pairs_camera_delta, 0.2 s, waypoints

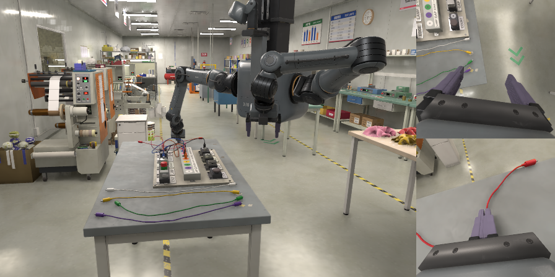R -207 12 2226, -2 47 88, 100 0 3, 2. L 207 -22 1188, 9 72 69, 98 5 -17, 94. Base. Camera 1408, 1 -97 -24

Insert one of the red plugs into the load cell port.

R: position x=+19 y=+13 z=-48 rotation rx=+0.0 ry=+0.2 rz=-0.1 grip=-2 | L: position x=+0 y=+0 z=+0 | base forward=+0 left=+0 turn_left=+0.0
